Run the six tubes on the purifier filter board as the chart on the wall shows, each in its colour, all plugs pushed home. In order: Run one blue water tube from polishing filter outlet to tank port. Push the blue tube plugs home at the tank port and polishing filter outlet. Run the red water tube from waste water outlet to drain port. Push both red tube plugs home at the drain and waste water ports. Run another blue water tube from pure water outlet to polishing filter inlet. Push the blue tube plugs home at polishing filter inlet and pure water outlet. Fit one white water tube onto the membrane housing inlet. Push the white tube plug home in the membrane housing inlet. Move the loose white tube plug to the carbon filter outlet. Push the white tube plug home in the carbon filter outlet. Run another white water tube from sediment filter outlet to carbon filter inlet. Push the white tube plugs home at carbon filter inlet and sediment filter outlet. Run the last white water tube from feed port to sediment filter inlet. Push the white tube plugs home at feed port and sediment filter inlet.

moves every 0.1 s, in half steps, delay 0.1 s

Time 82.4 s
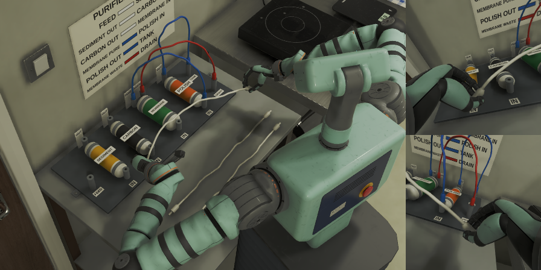C551 R543818560448581472440489579011t513529603i518552605m504554604e647755550 L458818483508581558593515467011t513472604i518448604m503450605e463781377

R480470475470514541500 L458470538545482487500
R471474469470512541500 L458472545545482487500
R461478466472512540500 L457476553547482486500
R446482460472514540500 L457482563547482486500e535580559
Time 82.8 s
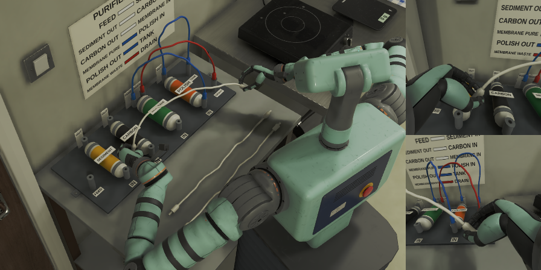C551 R536811554425554463451491587011t513529603i518552605m504554604e651774544 L449811494506556583598513484011t513472604i518448604m503450605e468794381

R432486453470514541500 L458484575544482486500e536580577
R418488451474512539500 L456488583542482487500e549582598
R405490447477512534500 L457490588539484489500e555574611
R398494450483510524500 L465494585529488492500t499491497i499504499e541544608
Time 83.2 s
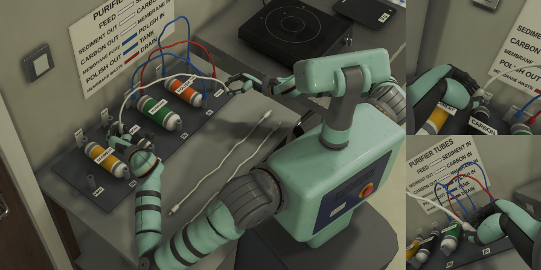C551 R520807545410522463461496592011t513529603i518552605m504554604e638802532 L438807511499526597600505500011t513472604i518448604m503450605e478810401

R393498454489506515500 L468498579515492494500e529524602
R389502459494502509500 L469500574509494496500e523510597
R393508464496502505500 L471508570506496498500
R416514472 L477514554
